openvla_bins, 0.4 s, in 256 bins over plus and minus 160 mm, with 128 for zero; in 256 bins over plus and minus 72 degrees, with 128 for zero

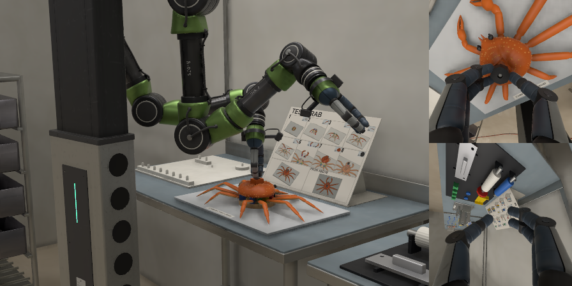R 351 -41 1488, 69 72 -8, 26 -15 95, 25, tips 0 -21 145, 12 20 147, -12 21 147. L 130 90 1918, 4 96 29, -16 29 -94, 23, tips 0 22 144, 12 -19 146, -12 -17 145. Base. Camera 1436, -2 -98 -18

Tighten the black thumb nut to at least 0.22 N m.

128 128 128 128 128 128 50 128 128 128 128 128 128 128 128 128 129 128 128 128 109 125 57 128 143 133 128 115 132 128 117 132 128 128 128
